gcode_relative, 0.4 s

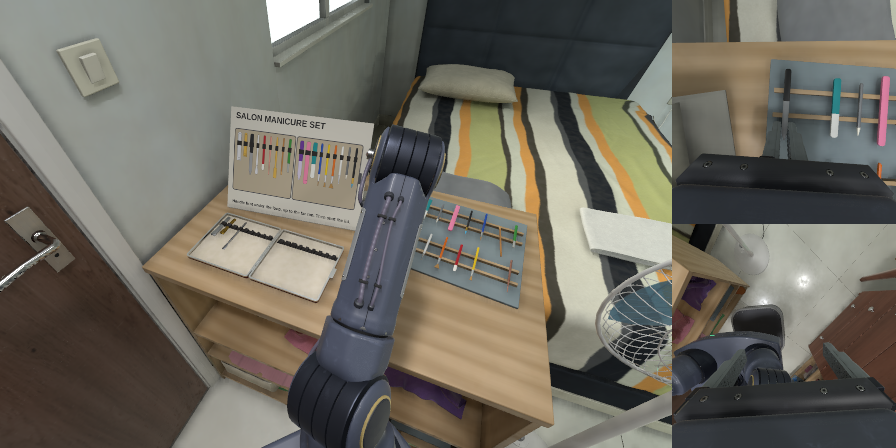R 241 -259 322, 0 0 -100, 0 -100 0, 110. L 451 674 57, 26 21 -94, 63 -78 0, 9. Base. Head 67 44. Camera 3 77 660, 28 66 -70, 92 -39 0

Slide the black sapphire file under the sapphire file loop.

T2 G91 G1 X3.7 Y1.4 Z-13.4 A-1.1 B1.3 C0.7 S20.9
